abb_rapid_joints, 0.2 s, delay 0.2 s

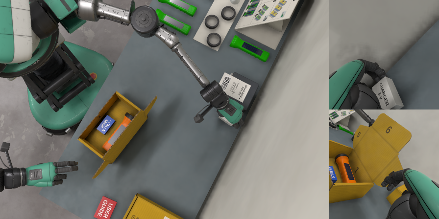R joints 78 74 -55 118 110 -42 -24, 524 -146 152, 22 36 -91, 48 77 42, 73, tips 15 3 125, 23 91 126, 6 91 125, -10 41 66, -21 39 60. L joints 108 40 -104 43 82 -47 21, 758 441 33, 1 10 -100, -97 -24 -4, 57, tips 15 -9 125, 24 -82 125, 7 -81 125, -10 -40 59, -21 -40 54. Torso joints 147. Base. Camera 746 123 1339, -13 11 -99, 64 77 0
T_ROB_R: MoveAbsJ [78.1,74.3,-55.2,118.2,109.8,-42.4,-24.3], vmax, fine, tool0;
T_ROB_R: g_MoveTo 72.8;
T_ROB_R: Set_thumb [14.8,3.2,124.8];
T_ROB_R: Set_index [23.5,91.0,125.8];
T_ROB_R: Set_middle [6.2,91.1,125.5];
T_ROB_R: Set_ring [-9.5,40.6,65.7];
T_ROB_R: Set_little [-20.6,39.2,59.7];
T_ROB_L: MoveAbsJ [107.8,40.5,-104.5,42.5,82.4,-47.5,21.2], vmax, fine, tool0;
T_ROB_L: g_MoveTo 57.1;
T_ROB_L: Set_thumb [15.2,-9.2,124.5];
T_ROB_L: Set_index [23.9,-81.5,125.3];
T_ROB_L: Set_middle [6.5,-81.1,125.3];
T_ROB_L: Set_ring [-9.7,-40.2,59.5];
T_ROB_L: Set_little [-21.2,-39.7,53.7];
Set_torso [147.2];
Set_base [0.0,0.0,0.0];

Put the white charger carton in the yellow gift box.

T_ROB_R: MoveAbsJ [78.1,74.2,-55.2,118.1,109.6,-42.4,-24.2], vmax, fine, tool0;
T_ROB_R: g_MoveTo 73.2;
T_ROB_R: Set_thumb [14.9,2.9,124.8];
T_ROB_R: Set_index [23.5,90.8,125.8];
T_ROB_R: Set_middle [6.2,91.2,125.5];
T_ROB_R: Set_ring [-9.6,40.7,65.5];
T_ROB_R: Set_little [-20.4,39.2,59.9];
T_ROB_L: MoveAbsJ [113.1,40.4,-105.7,42.5,84.7,-51.7,19.3], vmax, fine, tool0;
T_ROB_L: g_MoveTo 42.1;
T_ROB_L: Set_thumb [15.3,-20.2,123.7];
T_ROB_L: Set_index [23.5,-75.9,124.9];
T_ROB_L: Set_middle [6.3,-75.0,124.3];
T_ROB_L: Set_ring [-9.7,-41.3,56.7];
T_ROB_L: Set_little [-21.1,-40.7,52.0];
Set_base [-0.1,0.0,0.0];
